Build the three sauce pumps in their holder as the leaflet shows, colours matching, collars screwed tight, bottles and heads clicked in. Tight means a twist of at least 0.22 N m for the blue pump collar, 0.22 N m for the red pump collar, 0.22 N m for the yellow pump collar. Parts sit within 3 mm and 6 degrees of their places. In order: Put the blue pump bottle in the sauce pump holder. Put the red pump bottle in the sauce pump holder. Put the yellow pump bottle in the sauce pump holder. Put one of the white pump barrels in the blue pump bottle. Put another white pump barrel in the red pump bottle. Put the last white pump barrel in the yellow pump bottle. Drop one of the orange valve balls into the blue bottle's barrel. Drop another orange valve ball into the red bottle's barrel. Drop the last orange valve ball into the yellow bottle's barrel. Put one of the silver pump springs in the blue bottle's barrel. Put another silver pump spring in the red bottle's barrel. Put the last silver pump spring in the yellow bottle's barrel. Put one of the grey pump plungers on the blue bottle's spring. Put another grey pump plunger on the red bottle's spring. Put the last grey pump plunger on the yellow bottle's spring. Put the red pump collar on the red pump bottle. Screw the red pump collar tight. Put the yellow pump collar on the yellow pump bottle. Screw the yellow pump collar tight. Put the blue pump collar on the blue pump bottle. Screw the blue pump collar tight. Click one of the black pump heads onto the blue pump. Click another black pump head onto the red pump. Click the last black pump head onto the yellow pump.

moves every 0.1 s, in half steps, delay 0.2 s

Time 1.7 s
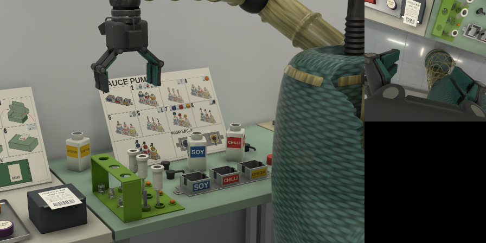C516 R470569576500600500587500550112e549524665

R500464500e499462502
R500460500e500458500
R500458500e500458500
R500458500e500460500
R500460500e500462500
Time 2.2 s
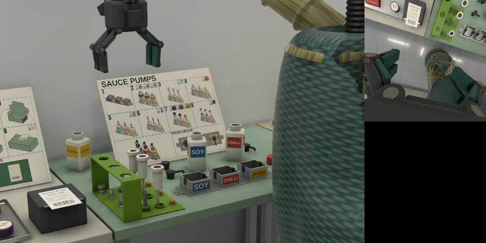C516 R470560576500600500587500550112e549513665

R500466500e499462502
R500474500e499466504
R500486500e499478502
Re500494500
hold
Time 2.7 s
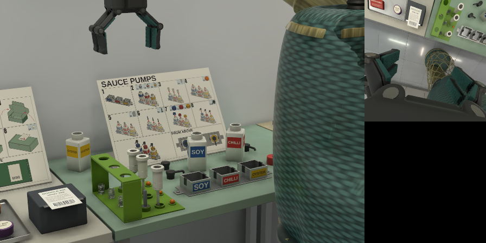C516 R470549576500600500587500550112e548503666

hold
hold
hold
R506494514500502500500
R512494532500504500493
R518512553500506500500
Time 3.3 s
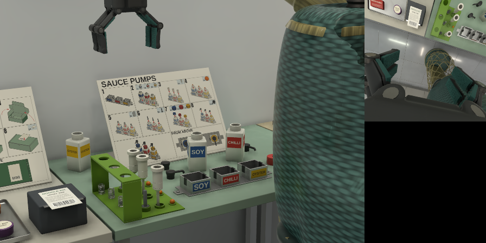C516 R470549576500600500587500550112e548502666

R523534571500508500485
R526546582500508500500
R529552587500508500493
R529552587500510500500
R529552589501510498493
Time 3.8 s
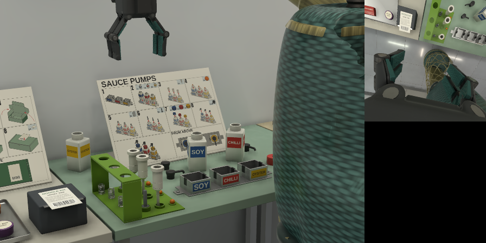C516 R475555592500600500590500544097e558506678

R529552589501510498500
R529554589500510500493
R529554587502510501500
R529552587502510501493
R529552587501510498500
